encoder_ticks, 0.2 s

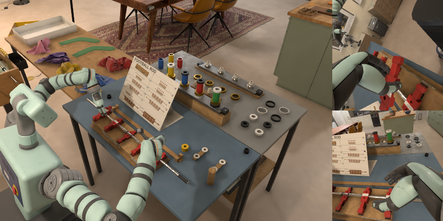R joints 149 114 -126 123 127 -48 76, 463 -268 237, 4 78 -63, 97 -18 -17, 49, tips 13 9 104, 18 70 105, 3 70 105. L joints 81 62 -40 109 140 -96 -12, 453 108 172, 18 1 -98, 25 97 5, 24, tips 19 -21 105, 17 -56 105, 3 -58 105. Torso joints 189. Base. Camera -62 -912 1089, 53 56 -64, 72 -69 0
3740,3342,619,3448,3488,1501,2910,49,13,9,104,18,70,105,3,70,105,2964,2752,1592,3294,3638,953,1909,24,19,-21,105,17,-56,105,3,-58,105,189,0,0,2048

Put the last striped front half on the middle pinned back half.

3740,3346,618,3447,3491,1498,2906,49,13,9,104,18,69,105,3,71,105,2968,2749,1590,3294,3637,954,1913,9,19,-31,102,17,-50,104,3,-54,104,189,0,1,2048
